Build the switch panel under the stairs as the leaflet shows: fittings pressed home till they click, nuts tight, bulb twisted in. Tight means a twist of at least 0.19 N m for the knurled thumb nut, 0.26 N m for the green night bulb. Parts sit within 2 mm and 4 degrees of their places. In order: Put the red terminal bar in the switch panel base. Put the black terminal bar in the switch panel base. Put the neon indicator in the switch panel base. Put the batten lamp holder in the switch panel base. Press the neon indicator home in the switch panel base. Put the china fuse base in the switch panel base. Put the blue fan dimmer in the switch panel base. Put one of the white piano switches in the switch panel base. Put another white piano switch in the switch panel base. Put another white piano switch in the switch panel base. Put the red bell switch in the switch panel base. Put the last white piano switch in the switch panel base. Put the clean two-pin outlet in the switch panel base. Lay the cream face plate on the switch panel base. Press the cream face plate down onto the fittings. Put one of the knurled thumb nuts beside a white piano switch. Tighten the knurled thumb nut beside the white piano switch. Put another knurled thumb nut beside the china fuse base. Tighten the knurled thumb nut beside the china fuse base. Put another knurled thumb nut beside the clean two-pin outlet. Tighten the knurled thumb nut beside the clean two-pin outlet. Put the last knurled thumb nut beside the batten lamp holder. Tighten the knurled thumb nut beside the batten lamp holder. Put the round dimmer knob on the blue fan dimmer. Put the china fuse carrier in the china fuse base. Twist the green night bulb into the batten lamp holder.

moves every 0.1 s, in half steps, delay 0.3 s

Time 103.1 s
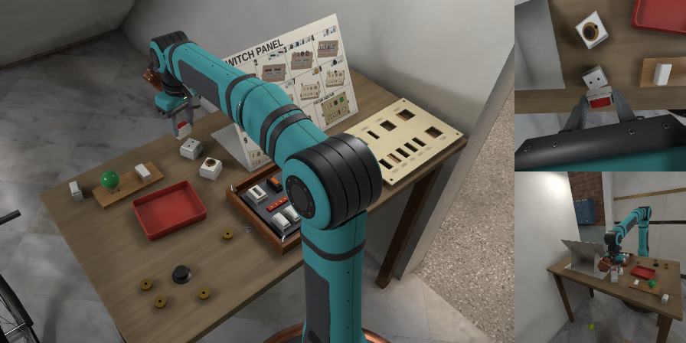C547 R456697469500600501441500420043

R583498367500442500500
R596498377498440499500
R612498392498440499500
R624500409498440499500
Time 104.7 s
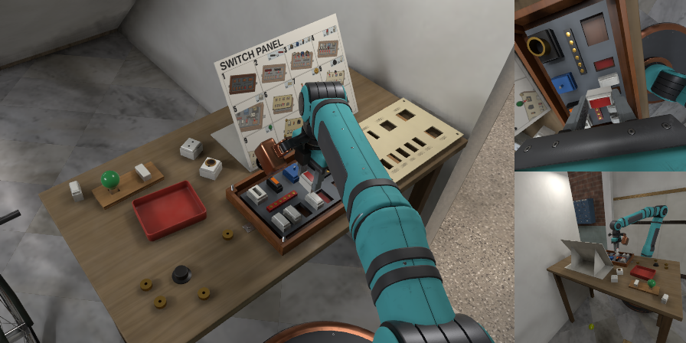C547 R540698430499600500561501420043

R509534502
R503516500
hold
hold
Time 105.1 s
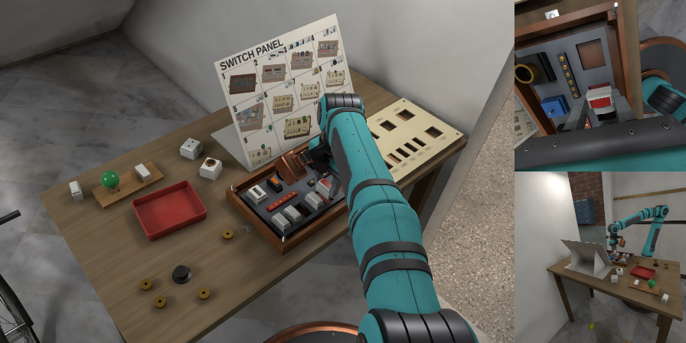C547 R546707431500600500563500422043

hold
hold
hold
R503498500
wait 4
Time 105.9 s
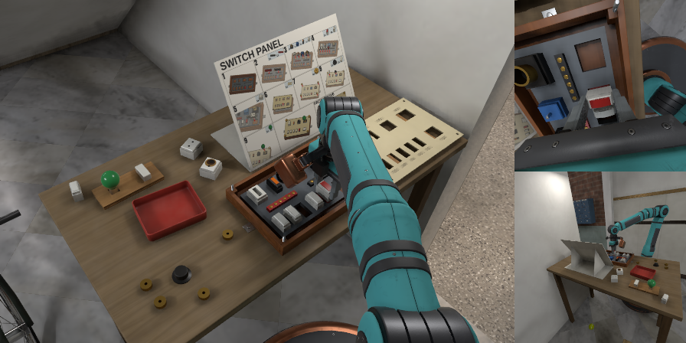C547 R546707431500600500562500422043

R501502498
R501504498499498502500
R501508498
R501510498
R501512498
R501512498
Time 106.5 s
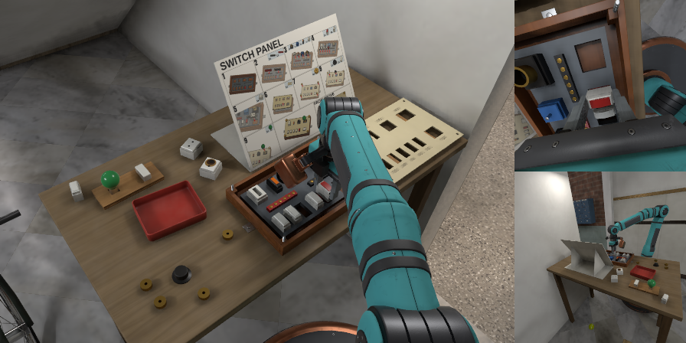C547 R546708431500600500563500422043

R501512498
R501512498
R501510498
hold
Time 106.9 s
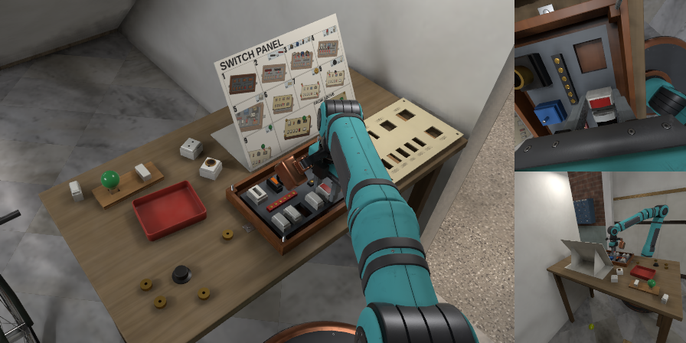C547 R546710432500600499563500422043

hold
R501498498
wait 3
R501498498500500500514
R501498498500500500511
hold
hold
